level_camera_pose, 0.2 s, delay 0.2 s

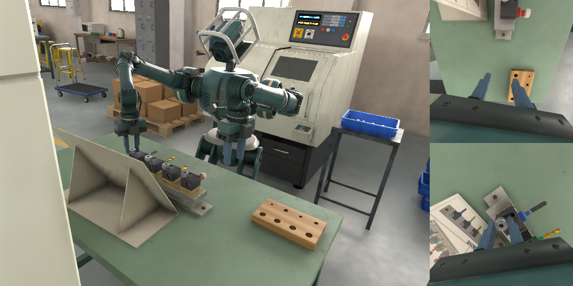R -294 506 1023, 0 100 0, 83 0 56, 27. L 77 386 760, 0 100 0, 71 0 70, 46. Base. Camera 631, 2 41 91, 100 -6 0
R426627506500600500583500556027 L519597440500600500571500570046 B500500500

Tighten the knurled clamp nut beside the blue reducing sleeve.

R427627506500600500552500586042 L519596440
